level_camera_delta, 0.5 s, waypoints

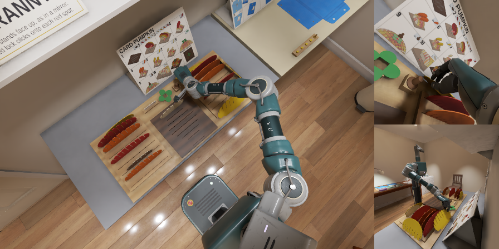R -25 1001 572, 2 90 43, -62 -32 71, 3, tips 15 38 125, 24 56 126, 6 57 125, -10 40 66, -21 39 60. Base. Camera 1082, 1 96 28, 100 -1 0

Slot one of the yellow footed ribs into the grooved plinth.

R505493499495498495497t502521492i498489496m500491496r500500497l501500497
